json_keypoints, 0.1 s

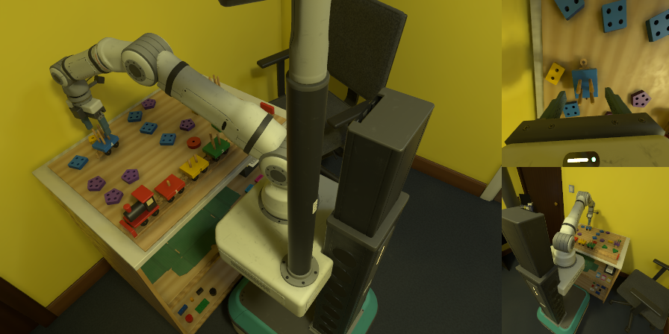R 753 144 871, 0 0 -100, -97 -24 0, 74. Base. Camera -268 459 1620, 47 -48 -74, -77 -63 -9
{"arm": {"points": [753.2, 144.2, 990.7, 798.6, 155.8, 870.6, 707.2, 133.1, 870.8]}, "base": [0.0, 0.0, 0.000]}

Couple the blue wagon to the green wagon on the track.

{"arm": {"points": [752.7, 143.8, 948.4, 798.2, 155.5, 828.3, 706.7, 132.8, 828.5]}}
